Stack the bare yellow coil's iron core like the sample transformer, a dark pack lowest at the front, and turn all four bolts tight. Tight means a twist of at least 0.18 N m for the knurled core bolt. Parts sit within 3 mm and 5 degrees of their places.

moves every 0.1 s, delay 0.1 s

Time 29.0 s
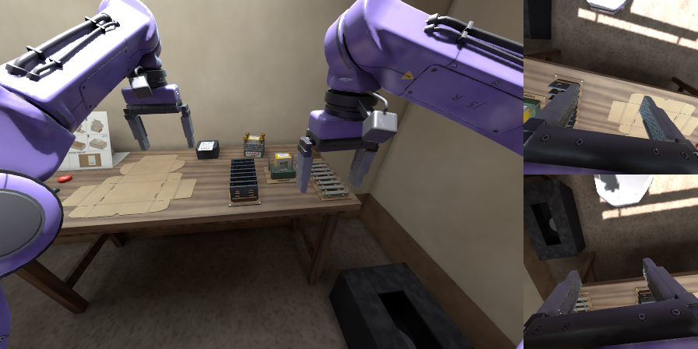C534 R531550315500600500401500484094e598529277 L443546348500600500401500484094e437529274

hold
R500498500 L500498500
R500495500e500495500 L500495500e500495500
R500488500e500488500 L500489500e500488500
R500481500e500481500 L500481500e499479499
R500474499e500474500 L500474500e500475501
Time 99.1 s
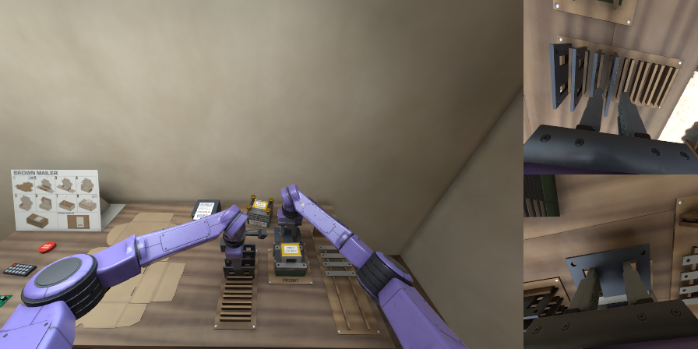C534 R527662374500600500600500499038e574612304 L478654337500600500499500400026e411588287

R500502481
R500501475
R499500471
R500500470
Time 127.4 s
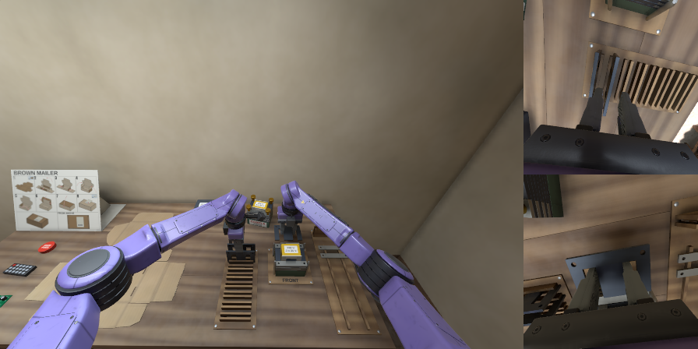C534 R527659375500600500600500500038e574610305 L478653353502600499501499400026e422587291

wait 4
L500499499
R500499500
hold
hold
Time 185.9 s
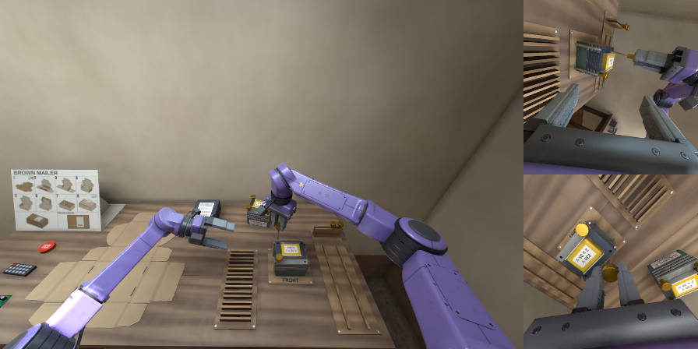C534 R515631360500600500419500558024e582586310 L472632348594534500534406500094e395614268

R500519499
R500521500
R500523500
R500526500
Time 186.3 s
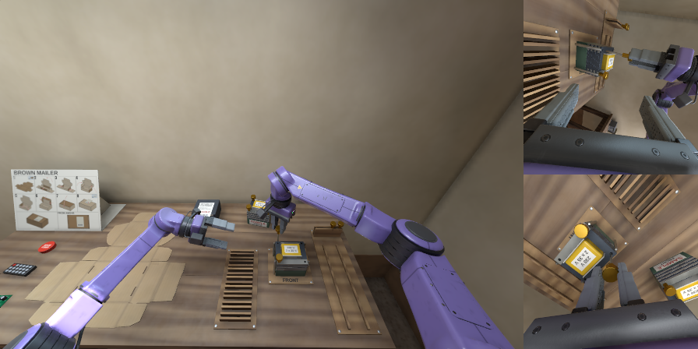C534 R515637359501600499419501558024e582589309 L472632348594534500534406500094e395614268

R500529500
R500532499
R500528500
R500523499e499515497
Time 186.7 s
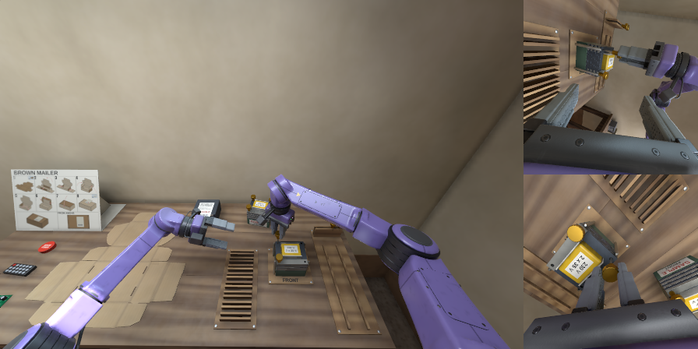C534 R515644360501600499419501558024e581592309 L472632348594534500534406500094e395614268

R500515500
R500510499500504500500
R500505500501522500500
R500502499501544499500
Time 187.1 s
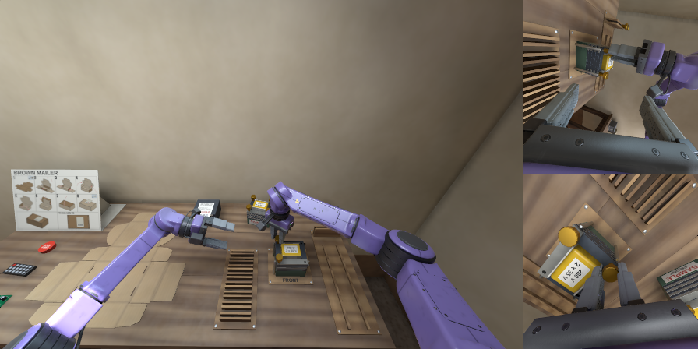C534 R515650359501600499419501559024e581595308 L472632348594534500534406500094e395614268

R500502499501563499500
R500502499500569499500e497516496
R500502499500555500500
hold
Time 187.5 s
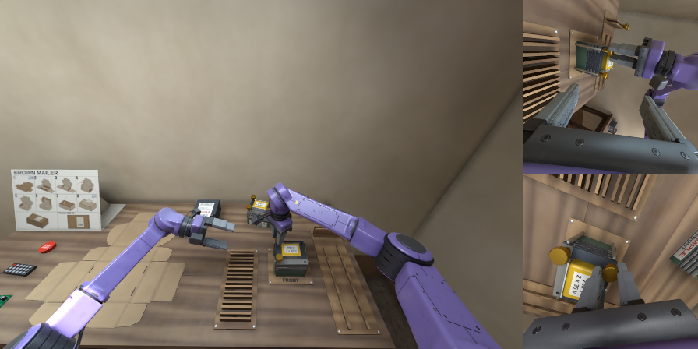C534 R515650360501600499465501594024e580599308 L472632348594534500534406500094e395614268

hold
hold
hold
hold
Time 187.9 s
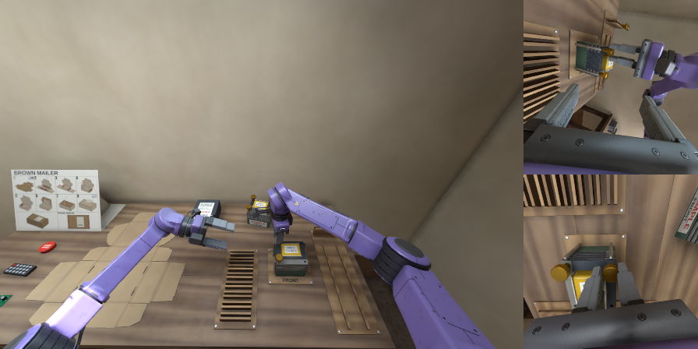C534 R515650360500600499485501599024e580600307 L472632348594534500534406500094e395614268

R500500500
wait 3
R500500500500500500510
R500500500500500500504
hold
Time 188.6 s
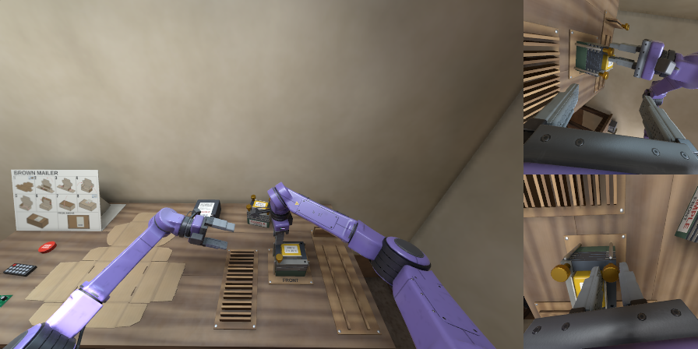C534 R515650360500600499485501599034e580600307 L472632348594534500534406500094e395614268

R498501502
R496503503
R489503503
R481503501
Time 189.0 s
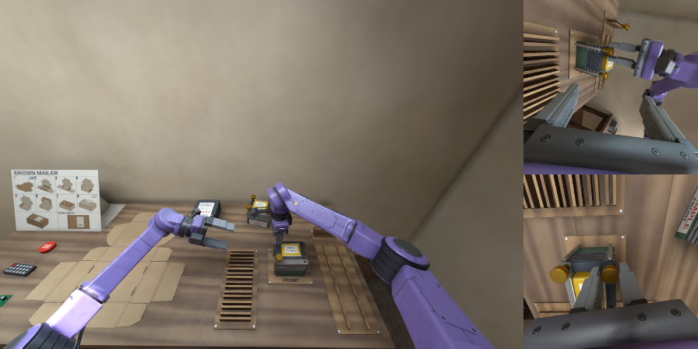C534 R515651360500600499485501599029e579600308 L472632348594535500535406500094e395614268

R482502496
R488501491
R511500492
R535500497
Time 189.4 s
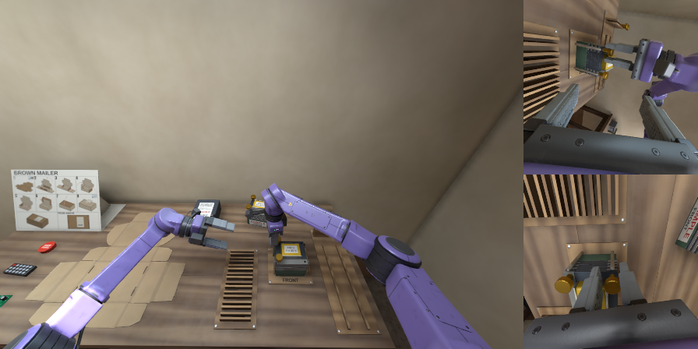C534 R510651359501600499485501599028e576601308 L472632348594534500534406500094e396614268

R540499506
R530499511
R499499508
R469499503e471502508
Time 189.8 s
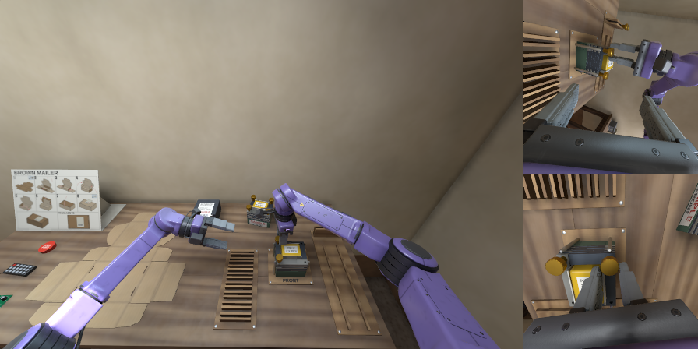C534 R519651361500600499485501599028e582600307 L472632348594535500535406500094e395614268

R460500494
R470500488
R501500491
R532500496
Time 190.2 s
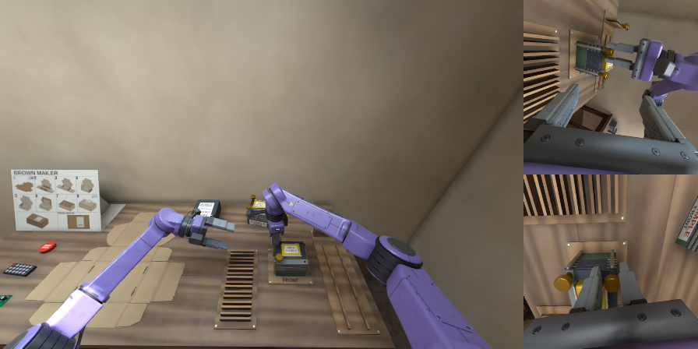C534 R511651358501600499485502599028e578601308 L472632348594534500534406500094e396614268

R540499505
R530499511
R499500508
R469500503
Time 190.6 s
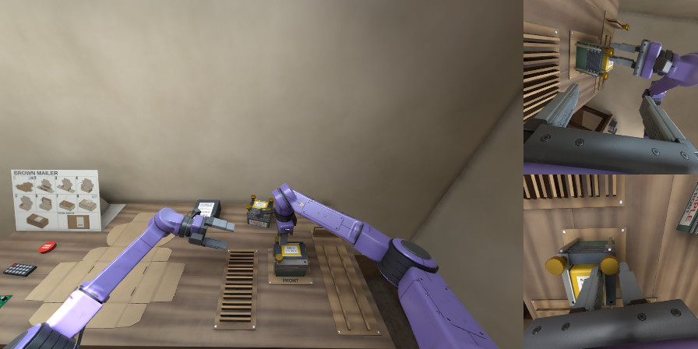C534 R519651360500600499485501599028e583600306 L472632348594535500535406500094e395614268

R460500494
R471500488e485505503
R502500491e509505496
R532500496e528504490
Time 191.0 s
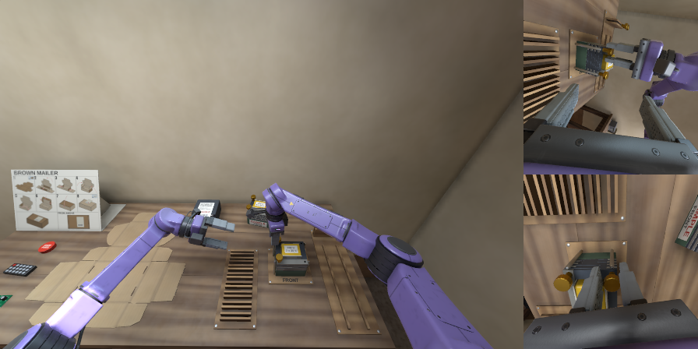C534 R511651359501600499485502599028e577600308 L472632348594534500534406500094e396614268

R540499506
R530500511
R499500508
R468500503
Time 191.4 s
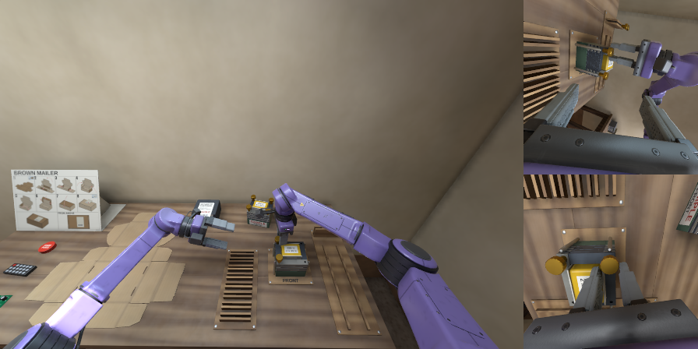C534 R519651361500600499485501599028e582601307 L472632348594535500535406500094e395614268

R460500494
R470500488
R502499491
R532499496e528502491
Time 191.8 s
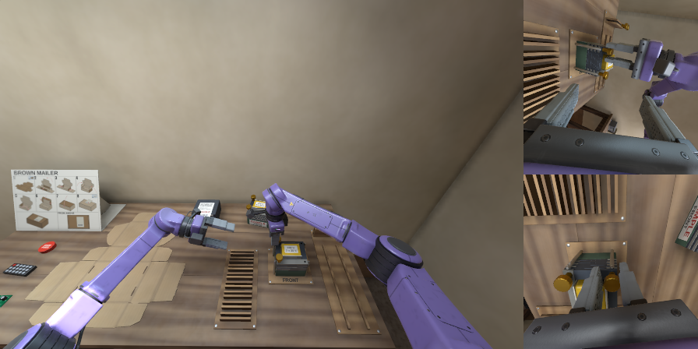C534 R511651358501600499485501599028e578601308 L472632348594534500534406500094e396614268

R540499505
R530500511
R499500508
R468500503
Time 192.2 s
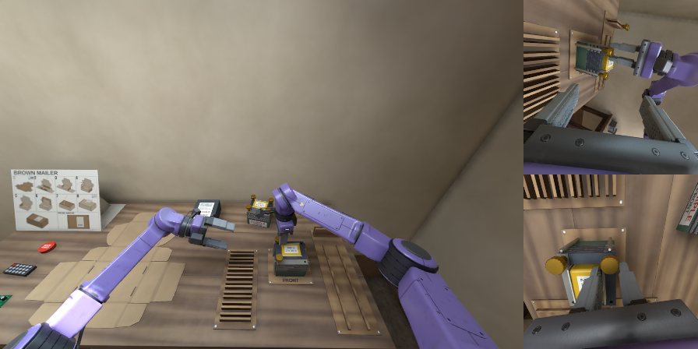C534 R519651361500600499485501599028e582600307 L472632348594535500535406500094e395614268

R460500494
R470500488
R502500491
R532500496e528502490
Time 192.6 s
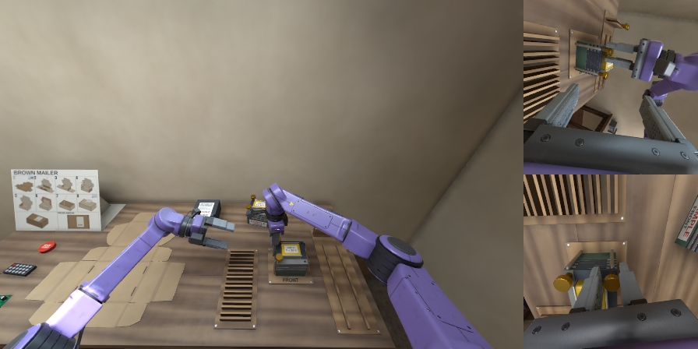C534 R511651359501600499485501599028e577600308 L472632348594534500534406500094e396614268

R540500505e526501491
R530500511
R499500508
R469500503
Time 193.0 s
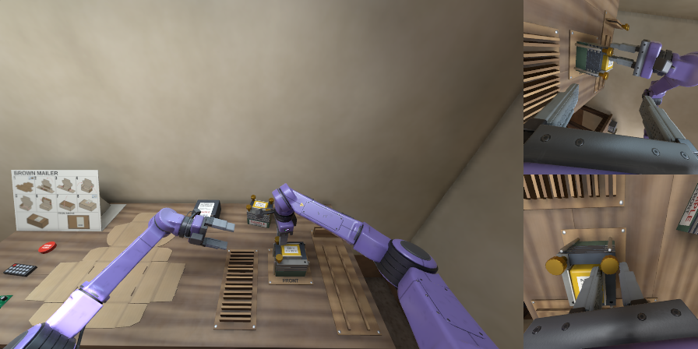C534 R519652361500600499485501599028e582601307 L472632348594535500535406500094e395614268

R460500494
R471500488
R502499490
R532500496
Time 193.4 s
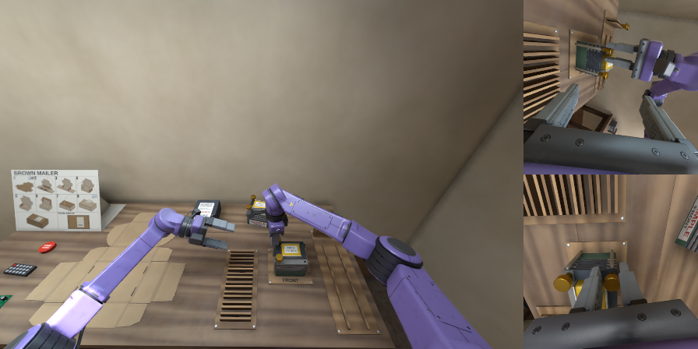C534 R511652358501600499485501599028e578601308 L472632348594534500534406500094e396614268

R540499506e526500492
R530500511
R499500508
R468500503
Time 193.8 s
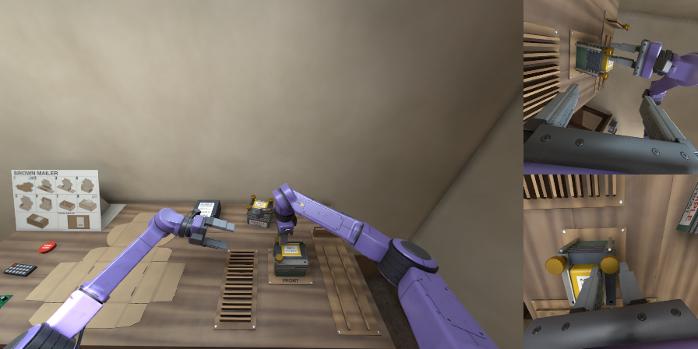C534 R519652360500600499485501599028e583601306 L472632348594535500535406500094e395614268

R460500494
R470500488
R493500489
R514500493
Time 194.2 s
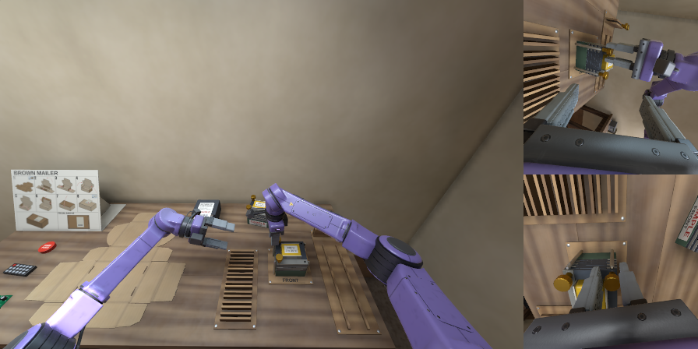C534 R511652358501600499485502599028e578601308 L472632348594534500534406500094e396614268

R520499500
R518500505500501500470
R511500504
hold
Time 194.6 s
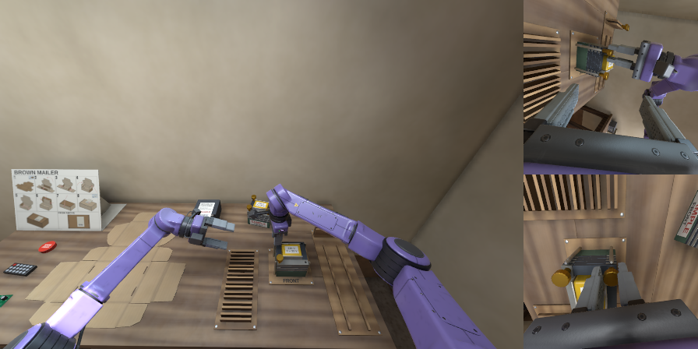C534 R514651359500600500484500599024e581600307 L472632348594534500534406500094e396614267

R507501501499501499500 L502499499
R507501500499502499500
R507501500499519499500e499505499
R507501500499541498500e497510498
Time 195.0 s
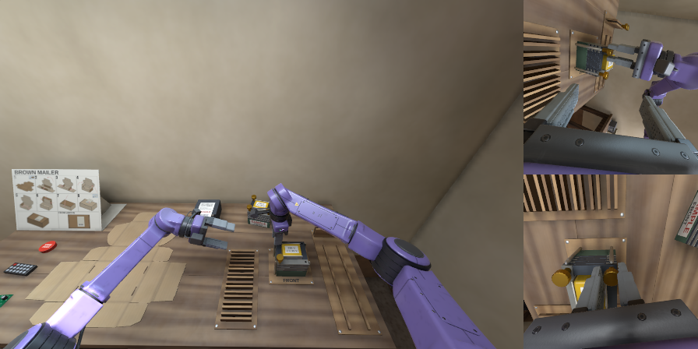C534 R515651359499600499485501599024e581601307 L473632348594534500534406500094e396614268

R506501500500562498500e495515497 L501499499
R505501499499574498500e494516496 L501499499
R504501498500579498500e493517495
R502501498499581498500e492517495
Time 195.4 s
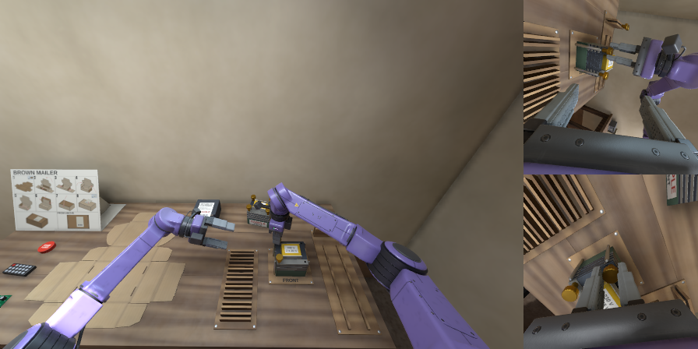C534 R515651360500600499550501587024e579605306 L472632348594534500534406500094e395614268

R502501498499581498500
R501501498500581499500
R500501499500581499500
R499501499500580499500
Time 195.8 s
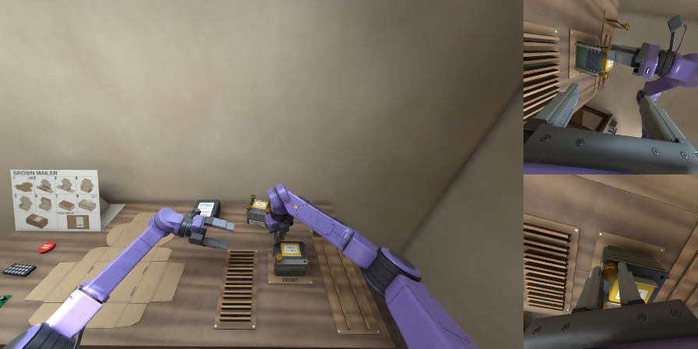C534 R515651360500600499595500532024e577608305 L472632348594534500534406500094e395614268

R499501499500563499500
hold
R500501499500520500500
hold
